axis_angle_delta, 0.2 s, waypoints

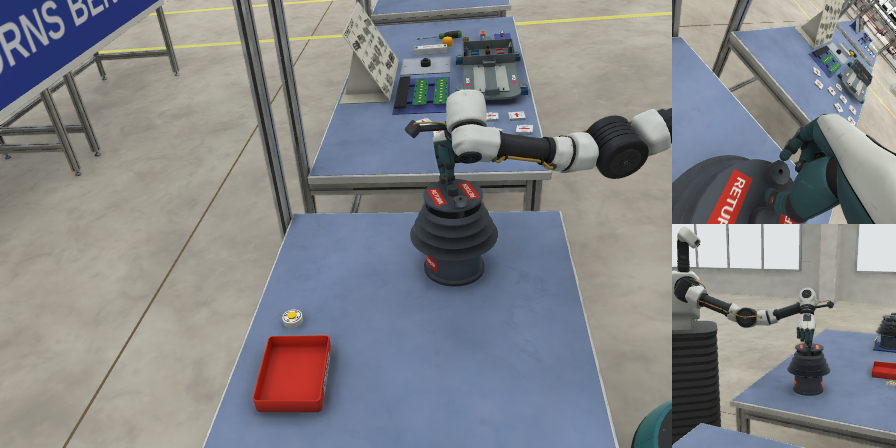R 531 -564 223, 0 0 -100, -35 -94 0, 22, tips 15 21 125, 16 72 125, 6 44 74, -10 40 66, -21 39 59. Base. Camera 1222 418 923, -32 -77 -56, -88 46 -12

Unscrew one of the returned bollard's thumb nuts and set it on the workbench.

position: 0.0 0.0 0.0; rotation: 0.38 0.21 0.90 0.1; gripper: 1.4; thumb: 0.0 0.6 0.0; index: -0.1 -0.4 0.0; middle: 0.0 0.0 0.0; ring: 0.0 0.0 0.0; little: 0.0 0.1 -0.1
base: 0.0 0.0 0.0
